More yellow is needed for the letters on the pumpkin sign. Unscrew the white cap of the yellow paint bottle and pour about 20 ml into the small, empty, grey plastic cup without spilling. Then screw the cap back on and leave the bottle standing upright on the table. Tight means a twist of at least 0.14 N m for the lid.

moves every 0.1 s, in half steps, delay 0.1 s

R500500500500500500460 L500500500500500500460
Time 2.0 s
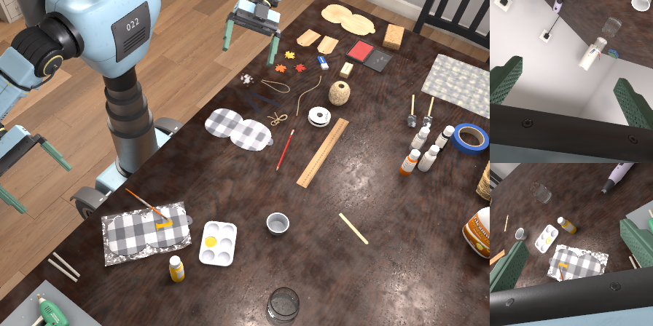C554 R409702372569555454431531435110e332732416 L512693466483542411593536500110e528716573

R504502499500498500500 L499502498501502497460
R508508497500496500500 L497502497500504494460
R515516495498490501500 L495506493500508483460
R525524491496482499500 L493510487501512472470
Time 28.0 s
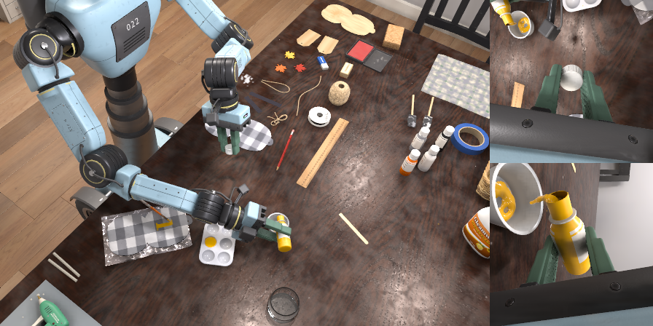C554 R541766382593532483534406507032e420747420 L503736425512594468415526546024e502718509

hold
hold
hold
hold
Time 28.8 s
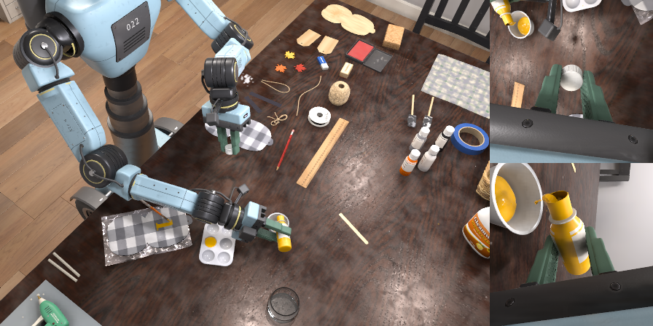C554 R541766382593532483534406507032e420747420 L503736425512594468415526546024e502718509

R499486504471498497500
R499488504478500499500
hold
hold
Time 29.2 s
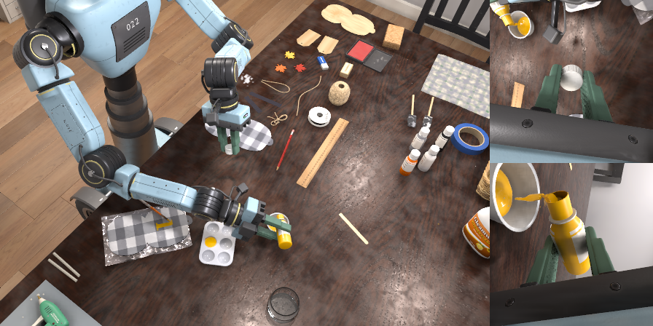C554 R541764382593529479533408520032e419748421 L503736425512594468415526546024e502718509

hold
hold
hold
hold
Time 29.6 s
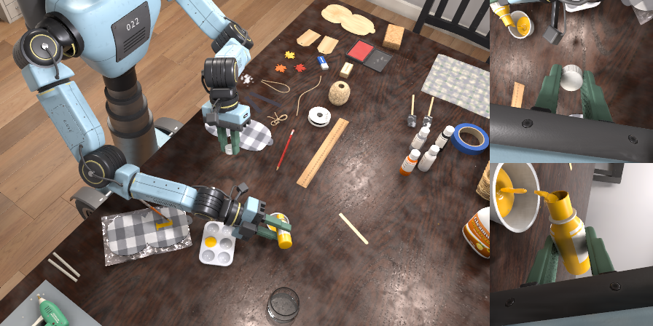C554 R541764382593529479533408520032e419749421 L503736425512594468415526546024e502718509

hold
R500500500
hold
hold
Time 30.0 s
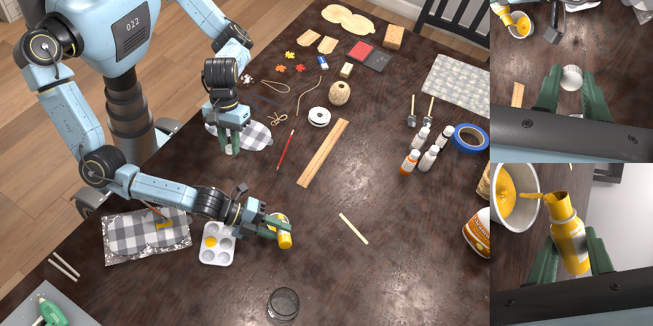C554 R541764382593529479533408520032e419749421 L503736425512594468415526546024e502718509

hold
hold
R500502500504500501500
R499506498513500500500
